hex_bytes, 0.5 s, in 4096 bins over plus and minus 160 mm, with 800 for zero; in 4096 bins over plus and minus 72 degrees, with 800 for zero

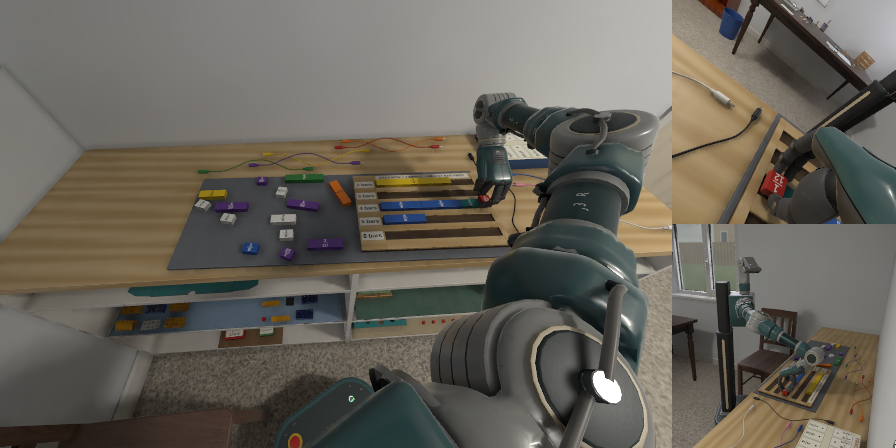R 406 491 470, 2 100 -6, 5 -6 -100, 21, tips 15 29 124, 23 65 125, 6 65 125, -10 43 55, -22 42 51. Base. Head -32 52. Camera 540, 0 79 61, 100 0 0

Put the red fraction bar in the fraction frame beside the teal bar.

7FD7FD85D800800800F02800800800800800800800800800800800800800800800800800800800800
